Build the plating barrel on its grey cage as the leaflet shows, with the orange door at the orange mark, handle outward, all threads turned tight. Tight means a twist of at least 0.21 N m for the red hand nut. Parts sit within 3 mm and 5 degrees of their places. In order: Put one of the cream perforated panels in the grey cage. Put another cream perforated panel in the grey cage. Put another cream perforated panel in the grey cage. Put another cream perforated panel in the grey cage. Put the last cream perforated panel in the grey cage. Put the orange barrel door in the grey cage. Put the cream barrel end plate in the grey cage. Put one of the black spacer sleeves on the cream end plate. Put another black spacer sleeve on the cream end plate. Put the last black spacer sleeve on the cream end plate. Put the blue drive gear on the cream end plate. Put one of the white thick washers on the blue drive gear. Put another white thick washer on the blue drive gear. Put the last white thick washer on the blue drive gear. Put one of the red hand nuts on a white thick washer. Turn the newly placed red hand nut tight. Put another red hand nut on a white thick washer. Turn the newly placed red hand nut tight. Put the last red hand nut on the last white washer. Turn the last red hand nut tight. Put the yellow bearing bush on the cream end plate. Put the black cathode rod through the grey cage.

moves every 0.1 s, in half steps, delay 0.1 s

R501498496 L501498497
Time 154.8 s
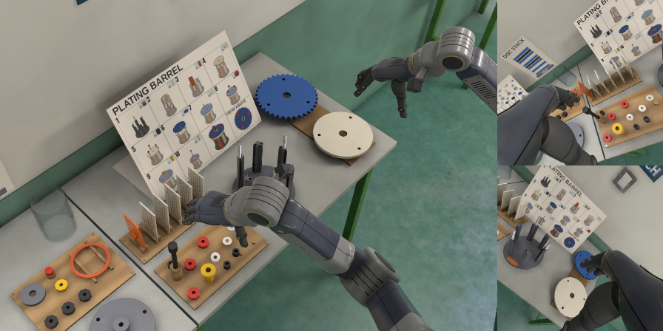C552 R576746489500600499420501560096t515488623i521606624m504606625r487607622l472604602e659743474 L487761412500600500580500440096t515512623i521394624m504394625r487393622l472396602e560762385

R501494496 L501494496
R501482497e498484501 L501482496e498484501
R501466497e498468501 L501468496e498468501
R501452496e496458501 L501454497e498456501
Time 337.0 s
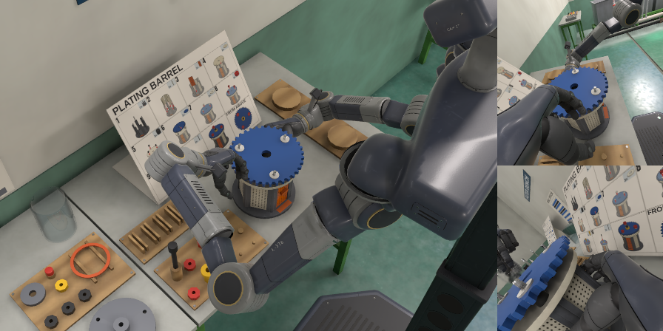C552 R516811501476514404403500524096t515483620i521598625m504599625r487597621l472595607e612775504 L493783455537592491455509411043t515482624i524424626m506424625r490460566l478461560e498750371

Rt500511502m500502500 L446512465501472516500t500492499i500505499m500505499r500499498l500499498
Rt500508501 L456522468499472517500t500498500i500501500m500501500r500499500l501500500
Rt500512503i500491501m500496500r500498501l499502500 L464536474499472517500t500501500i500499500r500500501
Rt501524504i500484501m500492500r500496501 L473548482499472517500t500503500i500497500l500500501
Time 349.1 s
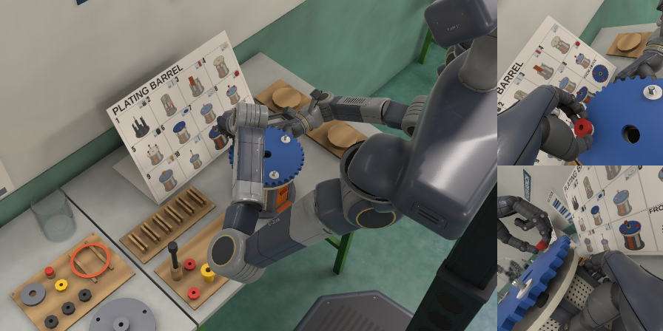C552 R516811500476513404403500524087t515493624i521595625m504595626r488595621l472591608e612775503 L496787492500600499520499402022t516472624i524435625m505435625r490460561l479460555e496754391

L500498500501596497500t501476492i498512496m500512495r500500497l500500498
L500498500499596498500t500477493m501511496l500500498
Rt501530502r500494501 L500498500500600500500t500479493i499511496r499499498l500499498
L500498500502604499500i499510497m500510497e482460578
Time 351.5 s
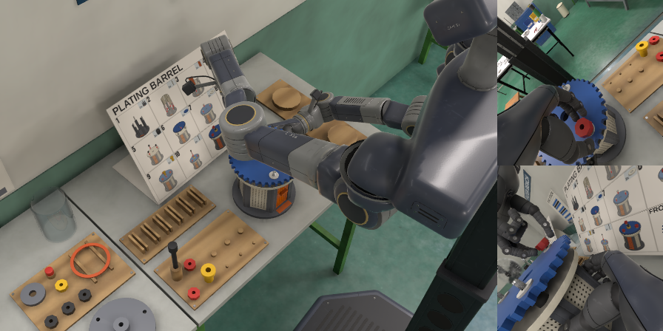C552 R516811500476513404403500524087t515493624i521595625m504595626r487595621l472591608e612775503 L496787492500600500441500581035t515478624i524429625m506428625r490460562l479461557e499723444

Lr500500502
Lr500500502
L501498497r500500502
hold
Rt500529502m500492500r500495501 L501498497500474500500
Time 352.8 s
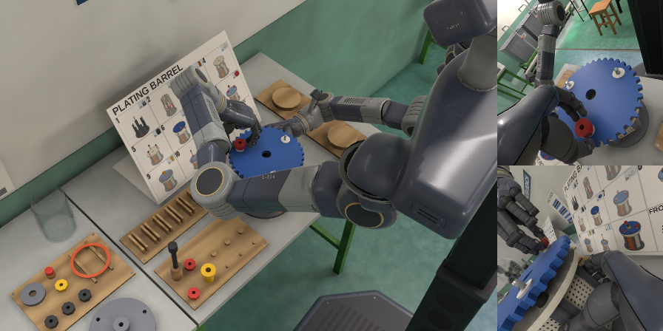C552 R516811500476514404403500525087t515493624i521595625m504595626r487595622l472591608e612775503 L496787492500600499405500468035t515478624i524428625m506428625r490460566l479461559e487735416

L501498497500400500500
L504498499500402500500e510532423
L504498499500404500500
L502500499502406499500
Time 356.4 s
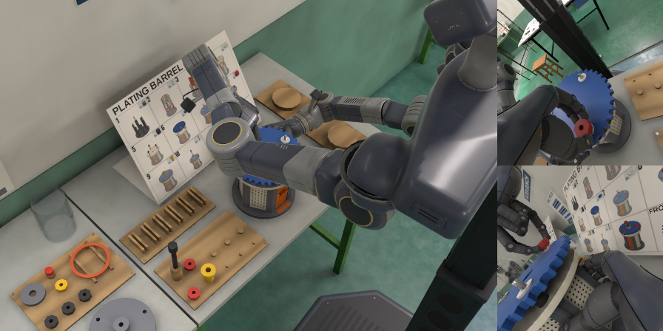C552 R516811500476513404403500525087t515493624i521595625m504595626r488595621l472591608e612775503 L495787491500600501413500549021t516471624i524437625m506434625r490457556l478458551e493726436

L504498499500516500500t500502500i499498500m500498500
Lt500503500i500497500m500497500
Lt499503500i500496500m500496500
Lt499503500
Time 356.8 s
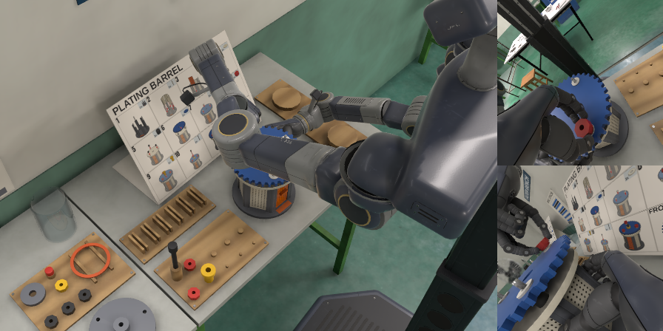C552 R516811500476513404403500525087t515493624i521595625m504595626r488595621l472591608e612775503 L495787492500600500422500563026t517474624i524434625m506432625r490457556l478458551e496724440

Li500497500r500501501l500501501
L503498497500470500500t499502500i500498500r500502503l501502503
L503498495500428500500m501499500r500502507l501502506e466516448
L500500494500404500500i500499500r500501504l500501504
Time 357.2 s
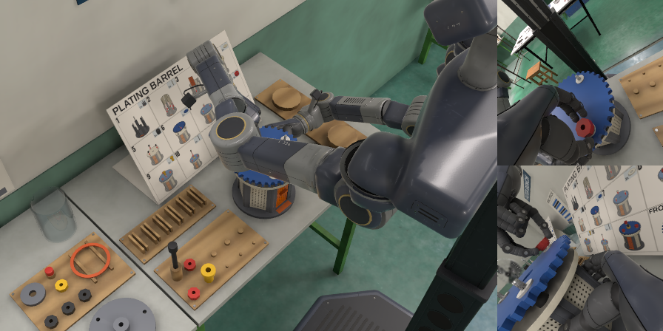C552 R516811500476513404403500525087t515493624i521595625m504595626r488595621l472591608e612775503 L496787492500600500417500556032t516477624i524430625m505429625r490458557l478459552e495725438

L500498494500396500500i500499500
L501498497502396499500r500500502l500500502e469542394
Ri500482501r500495501 L502498499502396499500
L504498499502396499500
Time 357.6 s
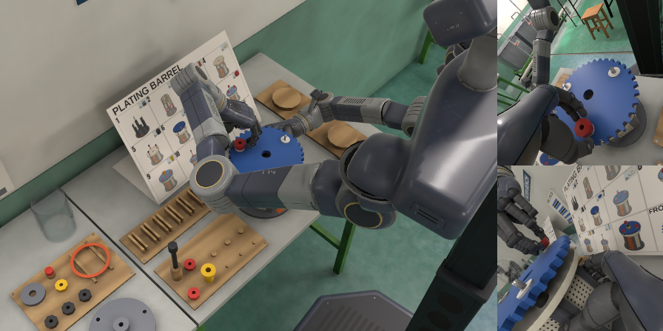C552 R516811500476513404403500525087t515493624i521595625m504595626r488595621l472591608e612776503 L496787492499600499403499476034t516477624i524429625m506428625r490459562l478460557e487733418

L504496499502396499500r500500502l500500502e501536403
L503498497502398499500r500500502
L501500497502402499500
L504500499500404500500r500501502e526544451
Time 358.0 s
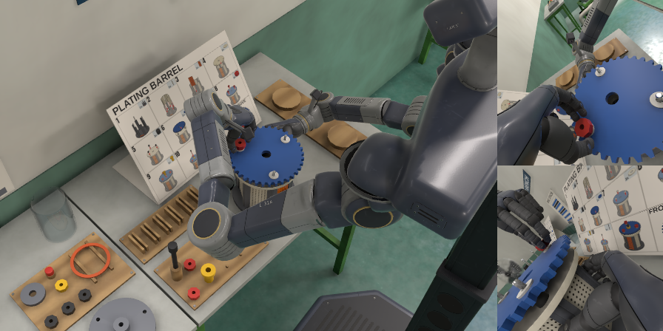C552 R516811500476514404403500525087t515493624i521595625m504595626r487595622l472591608e612775503 L496787491500600500448499415034t516478624i524429625m506428625r490459565l478460559e487741396

L504498501500406500500l501501501
L503498501500404500500
L502498499500404500500
L502498499500402500500
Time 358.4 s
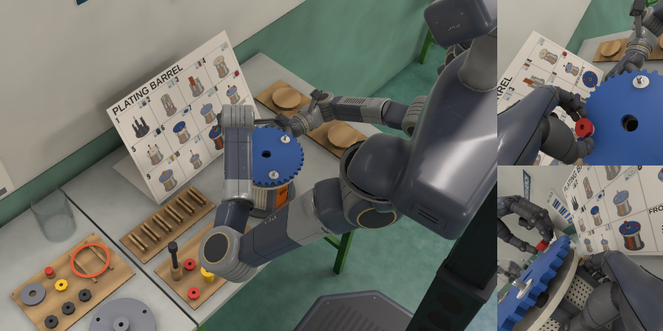C552 R516811500476514404403500525087t515493624i521595625m504595626r487595622l472591608e612776503 L496787492500600500517500401034t516478624i524429625m506428625r490460566l479461560e492749389

L502500499501398502500
L502500499499396503500
L502500499498396501500e523514589
L501500497498410501500t499496500i500505500m500505500
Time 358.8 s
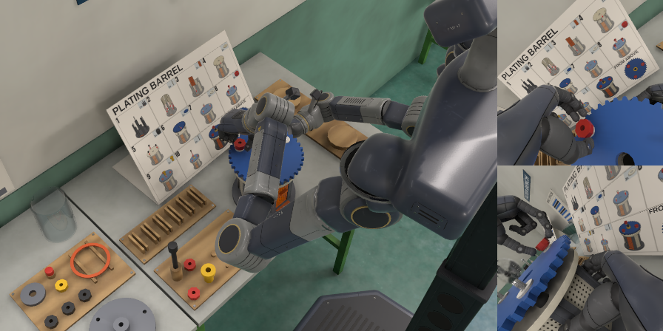C552 R516811500476514404403500525087t515493624i521595625m504595626r487595622l472591608e612776503 L496786492500600501580500440034t516478624i524429625m506428625r490460566l479461560e499758399

L501500497498444501500
L501502497496478501500m500505500
Rt501528503i499481501r500496500 L501500496498500501500t500497500i500505500m500505500
L501500496498524501500t501498500i500501500m500502499
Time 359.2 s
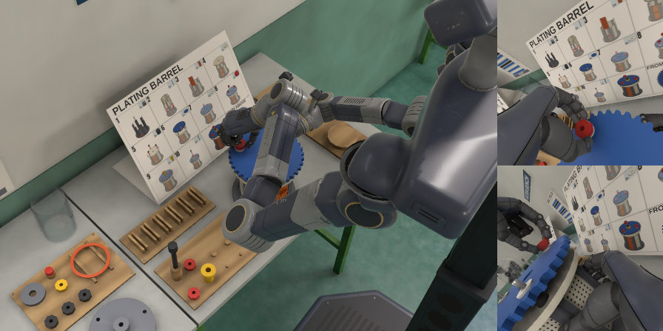C552 R516811500476513404403500525087t515493624i521595625m504595626r487595622l472591608e612776503 L496787492500600501596500471027t515475624i524433625m506433626r490460566l479461560e502758411

L501502496498562501500t501490498i499504499m500505498r500499498l500499498e482496445
L503502497499590498500t501483496i499507498m500507497r500500497l501500497
L503500497499600498500t501478493i499510497m500509496l501500497e475482420
L503500497500602500500t501477492i499511496m500510496r500500497l501500497
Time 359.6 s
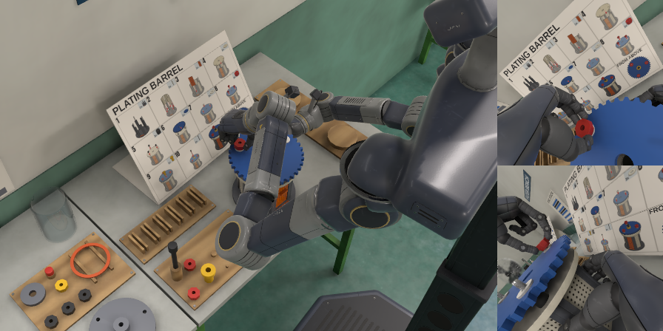C552 R516811500476513404403500524087t515493624i520595625m504595626r487595621l472591608e612776503 L496787492500600500577500436024t516473624i523434625m506435625r490460565l479461558e499758401

L503500497502600499500t501476491i498513496m499512495r500500497
L503498497502596499500t501475491r500500497l500500498
L501498497502594499500r500500497l500500498
L502498499499594498500t501476491l500500498
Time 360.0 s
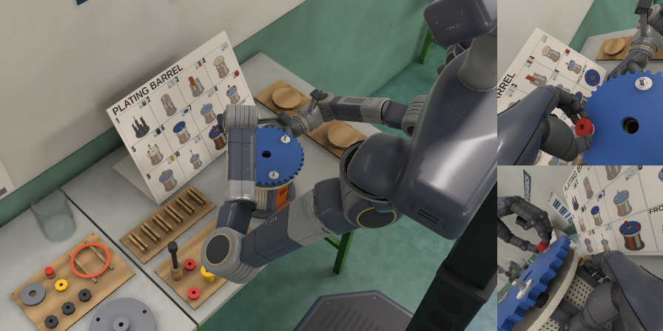C552 R516811500476513404403500524087t515493624i520594625m504595626r487594621l472591608e612775503 L496787491499600500504500400022t516471624i524434625m505435625r491460561l479461555e493750389

L502498499499594498500t501477492r500499497l500499498
L502498499502596499500t500479493m501511496l500499498
L502498499502598499500
L502498499500602500500t500480493i498511496m501510496r499499499l500499499e485458589
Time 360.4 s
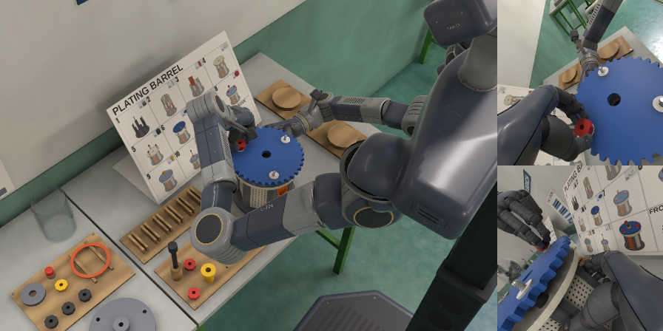C552 R516811500476513404403500524087t515493624i520594625m504595626r487594621l472591608e612775503 L496787491500600500445500416022t516471624i524435625m505435625r491459558l479460553e488743395

L501498497500602500500r499499499l500499499
L501498497500602500500t500481494i498511497
L501498497500602500500t500483495i498509498m500508497r500499499l500499499
L502498499500602500500e529448613
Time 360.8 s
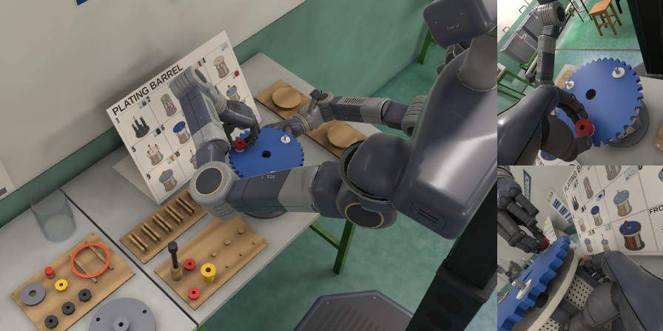C552 R516811500476513404403500524087t515493624i520594625m504595626r487594621l472591608e612776503 L496787492500600500402500478022t515472624i524435625m506434625r490459557l478459551e487735416

L501498497501600502500t500480494i498511497m500510497r500498499
L501498497501596502500t500483495i499509497m500508497r500499500
L501498497500568500500t500493498i500504499m500503499
L501498497498534501500t500501500i500499500m500499500r500501500
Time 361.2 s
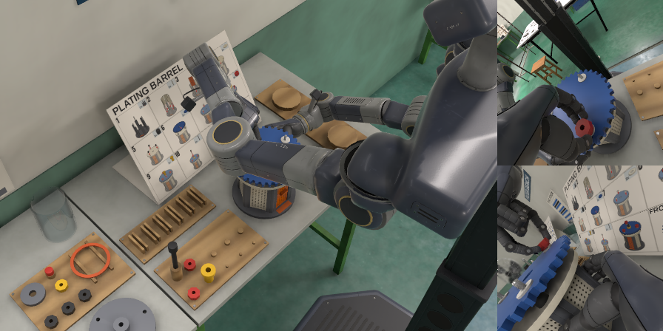C552 R516811500476513404403500524087t515493624i520594625m504595626r487594621l472591608e612775503 L496787492501600500417500556023t515472624i524435625m506435625r490457556l478458551e494726436

L501498497499512503500t500502500i500498500m500498500r500501500
L501498496501504502500t500503500i499497500m500497500
Lt500504500i499496500m500496500
hold
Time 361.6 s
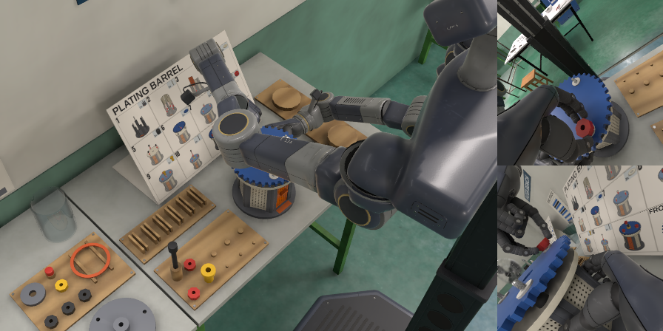C552 R516811500476513404403500525087t515493624i520594625m504595626r487594621l472591608e612775503 L496787492500600500423500563029t515475624i524432625m506432625r490458556l478458551e496724440

L501500497i500498500r500501502l500501501
Lr500501504l501502505
L503500497500480500500l500502503
L503500497500440500500r500501506l501502505e473514458
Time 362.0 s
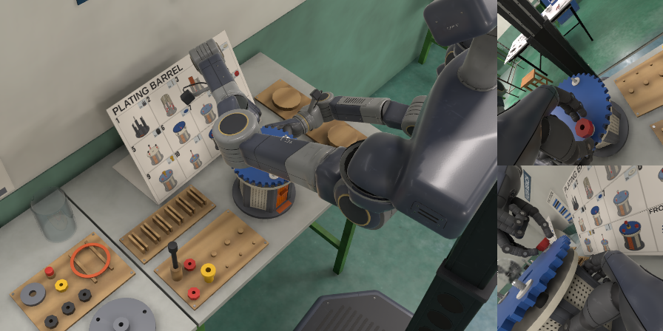C552 R516811500476513404403500524087t515493624i520594625m504595626r487594621l472591608e612775503 L496787492500600500422500562034t515478624i523429625m506429625r490459559l478460553e496724440

L501500496501410502500l500501504
L500498494500400500500r500500504
L501498496502396499500r500500502l500500502e468542397
L501498497502396499500r500500502l501500502
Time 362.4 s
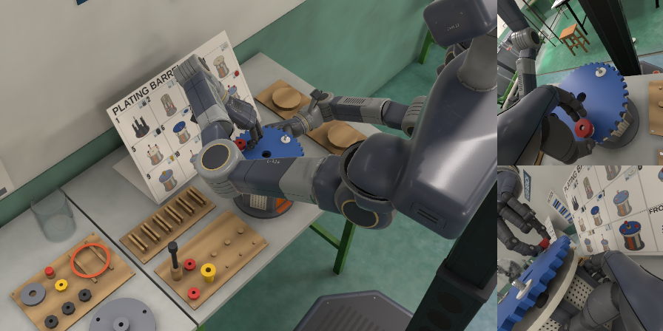C552 R516811500476513404403500524087t515493624i520594626m504594626r487594621l472591608e612776503 L496787492499600499401500511034t515478624i523429625m506429625r490460564l478461558e489730426

Rt500529503i500482501r500495501 L503498497502398499500
L504498499502398499500e498540399
L502498499502398499500
L501498497500400500500
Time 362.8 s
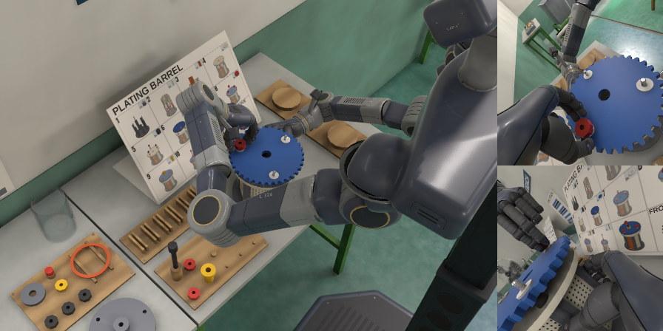C552 R516811500476513404403500525087t515493624i521594626m504594626r487594622l472591608e612776503 L496787492500600499428499431034t515478624i523429625m506429625r490460566l479461560e486739403

L504498499500404500500
L504500499502408499500
L504500499502410499500
L502498499500408500500
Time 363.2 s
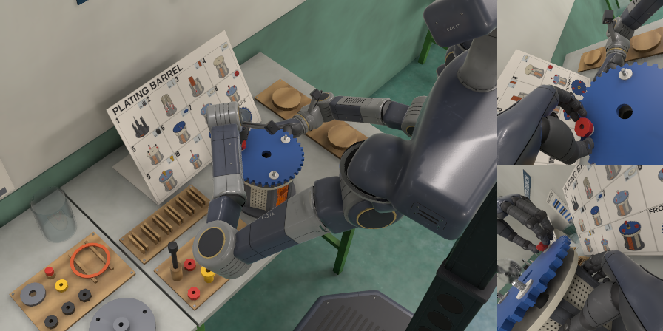C552 R516811500476514404403500525087t515493624i521594626m504594626r487594622l472591608e612776503 L496787491500600500483500402034t515478624i523429625m506429625r490460566l479461560e490745389

L503498501500406500500
L503500501500404500500e525532544
L500500500498400501500
L499500498499398503500
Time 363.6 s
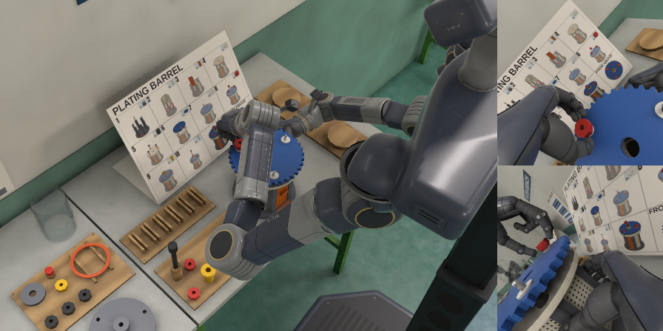C552 R516811500476514404403500525087t515493624i521594626m504594626r487594622l472591608e612775503 L496787492501600501550500414034t515478624i523429625m506429625r490460566l479461560e495753393

L499500498498398501500t500498500i500502500m500503500e524514591
L501500497498426501500t500496500i500505500m500505500
L501500497496462501500m500505500
L501502496496490501500t500496500i500505500m500505500
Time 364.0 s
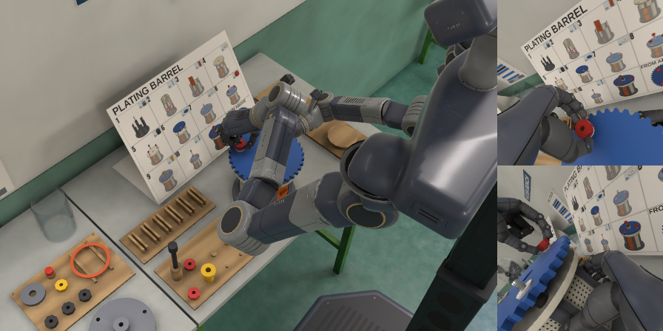C552 R516811500476513404403500524087t515493624i521594626m504594626r487594622l472591608e612776503 L496787492500600501595500467029t515476624i523432625m506432625r490460566l479461560e500757408

L501500496498508501500t500499500i500501500m500501500
L501500497500542500500t501487497i500506498m500506497r500500498l500500498
L501500497500578500500t502476492i499510496m499510495r500500497e477490430
L501500496500596500500t502471490i498513496m499513495l501500497
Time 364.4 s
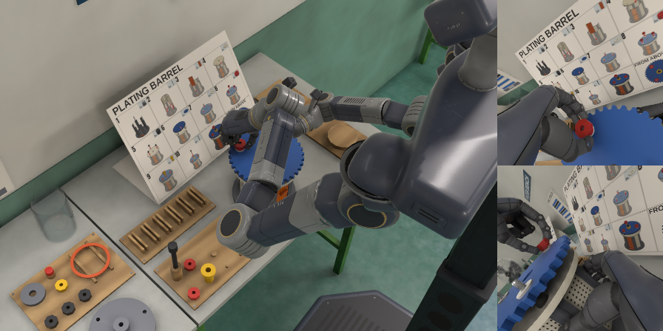C552 R516811500476513404403500524087t515493624i521594626m504594626r487594622l472591608e612776503 L496787492500600500586500450024t516474624i524435625m506435625r490460565l479461559e500757407

L501500496500600500500r500500497l501500497
L501498497500600500500t501473490i498513496m500513495r500500497e470462441
L501498497500598500500l500500498
L499500498502594499500t500475491r500500497l500500498
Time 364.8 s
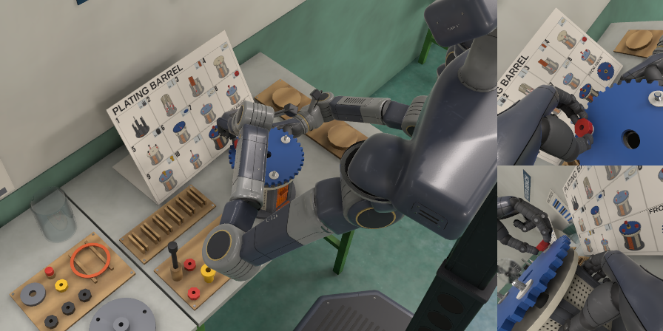C552 R516811500476514404403500525087t515493624i521594626m504594626r487594622l472591608e612775503 L496787492500600499538499407022t517472624i523435625m505435625r490460562l479461556e494751391

L499500498501592497500t500476492i499512496m500513495l500500498
Rr501496500 L499498498499592498500t499477492m500512495r500499497l500499498
L499500498500594500500t499478493i499511497l500499498
L500500500502598499500t499480493i498510497m500511496
